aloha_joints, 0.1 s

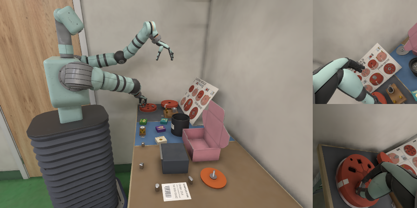R joints 80 -2 -85 58 61 -79 108, 504 151 40, 1 -1 -100, 100 9 1, 4, tips 13 27 104, 13 51 105, 6 37 53. L joints 100 7 -25 56 82 -123 72, 563 -78 442, 0 0 -100, -94 34 0, 81, tips 13 10 103, 18 -89 104, 3 -90 105. Torso joints 316. Base. Camera 29 -917 509, 46 81 -36, 87 -49 0
[1.752, 0.127, -0.428, 0.976, 1.428, -2.151, 1.264, 1.00, 0.013, 0.010, 0.103, 0.018, -0.089, 0.104, 0.003, -0.090, 0.105, 1.389, -0.038, -1.490, 1.005, 1.063, -1.376, 1.880, 0.05, 0.013, 0.027, 0.104, 0.013, 0.051, 0.105, 0.006, 0.037, 0.053, 0.316, 0.000, 0.000, 0.000]

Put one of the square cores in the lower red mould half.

[1.753, 0.127, -0.428, 0.976, 1.428, -2.152, 1.265, 1.00, 0.013, 0.010, 0.103, 0.018, -0.089, 0.104, 0.003, -0.089, 0.105, 1.390, -0.037, -1.489, 1.009, 1.064, -1.379, 1.882, 0.08, 0.013, 0.025, 0.104, 0.013, 0.053, 0.106, 0.006, 0.037, 0.053, 0.316, 0.000, 0.000, 0.000]
